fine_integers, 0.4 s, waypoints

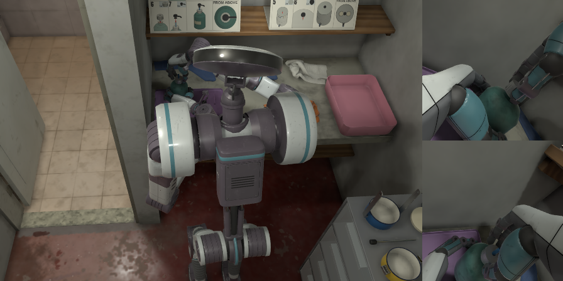R 717 111 150, 1 -2 -100, 72 70 -1, 39, tips 21 28 153, 34 87 154, 9 86 154. L 712 109 69, 95 -5 -31, -5 -100 0, 82, tips 22 -8 153, 29 -109 155, 6 -111 154. Base. Camera -676 232 1480, 59 -13 -80, -16 -99 4
71703,11130,15011,12190,28774,-294,3864,2075,2756,15343,3381,8716,15447,903,8603,15422,71151,10910,6890,25159,-599,18283,8165,2165,-809,15301,2942,-10927,15452,617,-11101,15424,0,0,0

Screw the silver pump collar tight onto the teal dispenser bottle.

71754,11102,15119,4340,31134,-32,1680,2242,4435,15035,3280,8002,15345,905,7911,15225,71122,10934,6910,25161,-596,18285,6702,2250,-2428,15231,2896,-9958,15460,672,-10435,15369,1,15,0
